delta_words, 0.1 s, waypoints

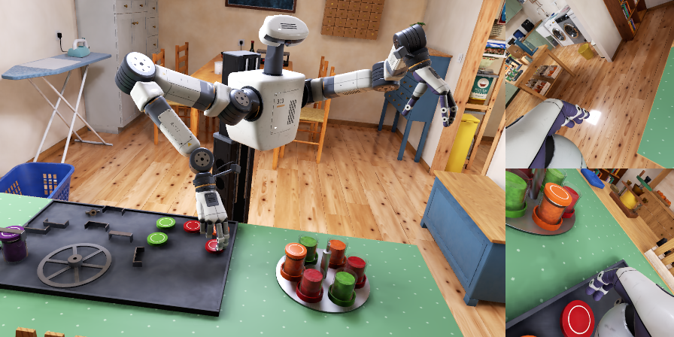R -50 636 895, 0 100 0, 42 0 -91, 67, tips 15 6 124, 24 88 125, 6 88 126, -10 40 66, -22 39 60. L 522 269 1040, 0 100 0, -75 0 66, 96, tips 15 12 123, 21 -106 124, 4 -106 125, -13 -107 122, -28 -104 102. Base. Camera 684, 4 42 91, 100 -9 0

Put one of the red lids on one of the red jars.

R down 14 ccw 1 close 14t500509500i500491500m500491500r500500500l501500498 L right 0 B500500500
